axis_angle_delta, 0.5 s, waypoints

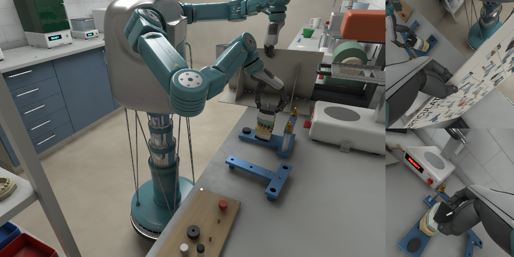R 462 -236 1042, 1 1 -100, 96 -28 1, 45, tips 15 17 124, 24 77 125, 6 77 125. L 501 88 1144, 25 51 -82, 25 79 57, 0, tips 17 -40 124, 25 -52 126, 9 -52 125. Base. Camera 310 -999 1399, -12 85 -52, 99 14 -1

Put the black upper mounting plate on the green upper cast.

right position: 0.0 0.0 -0.5; rotation: -0.55 -0.77 -0.31 0.1; gripper: 5.0; thumb: 0.0 -0.3 0.0; index: 0.0 0.3 0.0; middle: 0.0 0.3 0.0
left position: 0.0 0.0 0.0; rotation: 0.63 -0.78 -0.06 0.1; thumb: 0.3 -2.7 -1.3; index: -0.4 1.0 -0.4; middle: -0.4 1.3 -0.7
